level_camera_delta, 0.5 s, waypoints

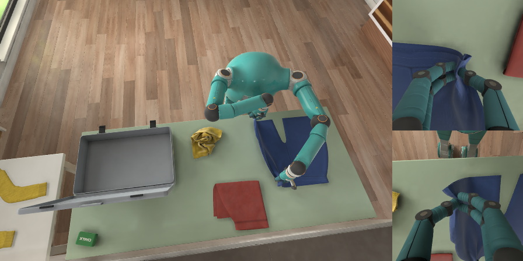R 391 1128 610, 4 100 8, 99 -5 13, 0, tips 0 -5 142, 12 8 145, -12 8 144. L 519 1212 222, 2 100 -7, -99 1 -13, 1, tips 0 8 143, 12 -10 144, -12 -10 145. Base. Camera 1269, 0 91 42, 100 0 0

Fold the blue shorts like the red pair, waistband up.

R540469505504500500500t500518489i500484492m500484492 L506490500496500501499t500480488i500516493m500517492 B500500500
